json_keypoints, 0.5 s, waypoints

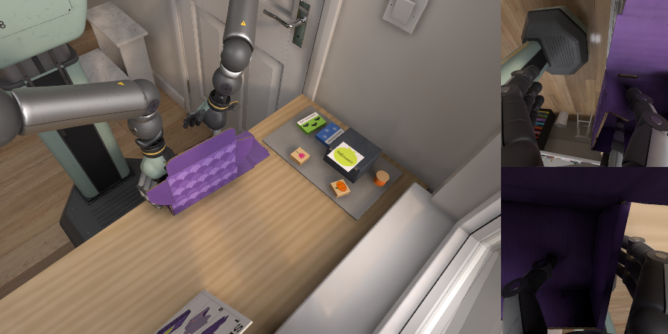R 438 67 804, 21 -7 -98, 6 -99 8, 77, tips 0 -48 145, 23 47 147, 0 47 147, -23 48 147. L 367 251 815, -17 -29 -94, 98 -17 -13, 119, tips 0 70 144, 23 -67 147, 0 -67 147, -23 -67 147. Base. Camera 904 -109 1608, -38 41 -83, 69 72 5
{"right": {"points": [413.1, 75.2, 921.5, 435.2, 115.5, 800.5, 441.3, 18.6, 808.5], "thumb": [0.0, -47.7, 144.9], "index": [23.0, 47.0, 146.8], "middle": [0.0, 47.5, 146.7], "ring": [-23.0, 47.6, 146.6]}, "left": {"points": [387.4, 285.2, 928.1, 434.7, 238.7, 806.2, 298.8, 262.3, 823.9], "thumb": [0.0, 69.8, 144.4], "index": [23.0, -67.0, 146.9], "middle": [0.0, -67.0, 146.6], "ring": [-23.0, -67.1, 146.9]}, "base": [0.0, 0.0, 0.000]}

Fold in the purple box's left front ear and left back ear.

{"right": {"points": [412.8, 77.3, 914.1, 435.0, 116.7, 791.6, 441.3, 14.5, 803.3], "thumb": [0.0, -53.6, 145.2], "index": [23.0, 47.1, 146.7], "middle": [0.0, 47.9, 146.6], "ring": [-23.0, 47.2, 146.5]}, "left": {"points": [373.5, 266.8, 931.3, 410.7, 220.9, 805.8, 277.1, 247.7, 833.4], "thumb": [0.0, 69.3, 145.2], "index": [23.0, -67.4, 146.8], "middle": [0.0, -67.1, 146.5], "ring": [-23.0, -67.2, 146.3]}, "base": [0.0, -0.1, 0.000]}
